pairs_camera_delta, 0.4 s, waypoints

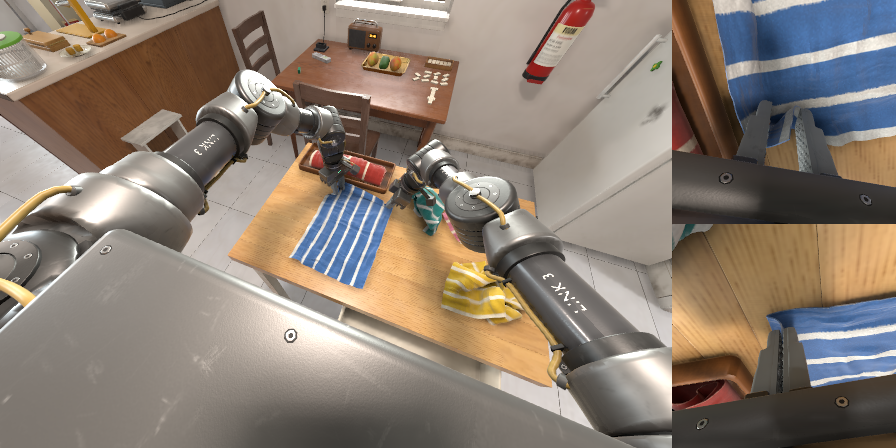R 197 -72 820, -27 39 88, -37 80 -47, 2. L 11 -134 859, 14 55 82, -72 63 -29, 24. Base. Camera 1520, 0 -54 -84

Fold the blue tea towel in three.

R: position x=+0 y=+0 z=+0 rotation rx=+0.0 ry=+0.1 rz=+0.0 grip=-2 | L: position x=-1 y=-3 z=-4 rotation rx=+0.5 ry=-1.2 rz=-1.0 | base forward=+0 left=+0 turn_left=+0.0
